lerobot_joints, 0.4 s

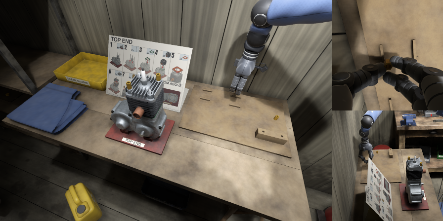R joints 114 29 -125 94 -65 19 -8, 833 -195 69, 0 0 -100, -95 33 0, 0, tips 0 -14 176, 15 13 179, -15 2 175. Torso joints 611. Base. Camera 135 12 606, 66 15 -74, 21 -98 0
{"j1.pos": 114.0, "j2.pos": 29.0, "j3.pos": -125.5, "j4.pos": 94.3, "j5.pos": -65.2, "j6.pos": 18.9, "j7.pos": -8.1, "grip.pos": 0, "thumb_x.pos": 0.0, "thumb_y.pos": -13.5, "thumb_z.pos": 175.9, "index_x.pos": 15.2, "index_y.pos": 12.7, "index_z.pos": 178.8, "middle_x.pos": -15.2, "middle_y.pos": 2.2, "middle_z.pos": 175.0, "t1.pos": 610.8, "forward.pos": 0.0, "left.pos": 0.0, "turn_left.pos": 0.0}

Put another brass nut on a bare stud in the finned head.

{"j1.pos": 114.7, "j2.pos": 28.7, "j3.pos": -124.5, "j4.pos": 95.6, "j5.pos": -65.8, "j6.pos": 19.1, "j7.pos": -6.8, "grip.pos": 0, "thumb_x.pos": 0.0, "thumb_y.pos": -5.4, "thumb_z.pos": 172.8, "index_x.pos": 15.2, "index_y.pos": -0.5, "index_z.pos": 173.6, "middle_x.pos": -15.2, "middle_y.pos": 1.5, "middle_z.pos": 174.7, "t1.pos": 610.9, "forward.pos": 0.0, "left.pos": 0.0, "turn_left.pos": 0.0}
